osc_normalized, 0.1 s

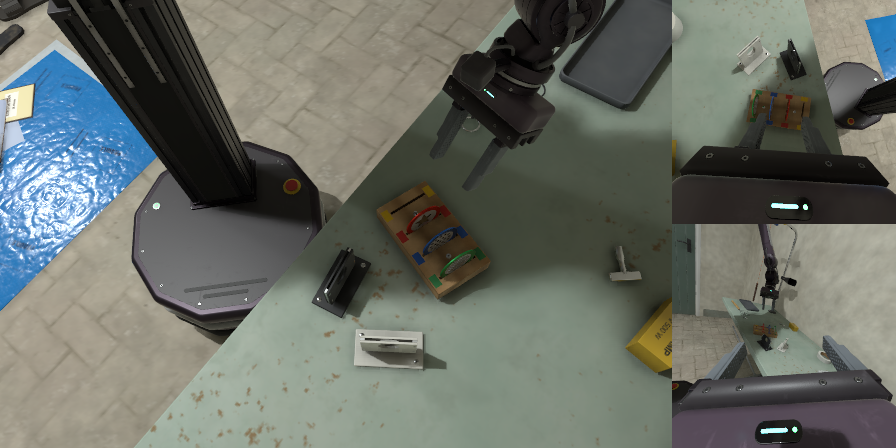R 461 -86 280, -15 99 -7, 89 16 43, 110. L 299 479 157, 28 -43 -86, -87 -49 -4, 50. Camera 620 349 709, -43 -4 -90, 11 99 -10

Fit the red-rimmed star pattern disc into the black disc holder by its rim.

[0.000, 0.000, 0.000, 0.000, 0.000, 0.000, -1.00, 0.006, -0.015, -0.060, -0.023, 0.009, -0.039, 0.09]
